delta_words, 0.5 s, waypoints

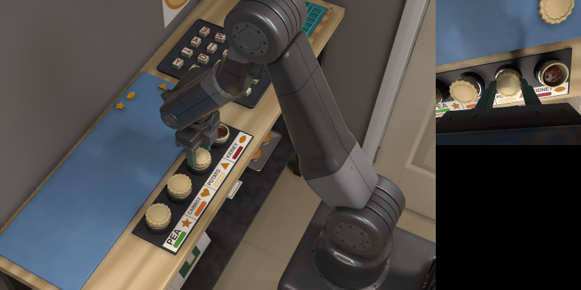R -47 1176 878, 0 100 0, 57 0 82, 47. Base. Camera 1226, 0 79 61, 100 0 0

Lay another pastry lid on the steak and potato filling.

R right 1 up 3 tipaway 0 open 19 B499500500
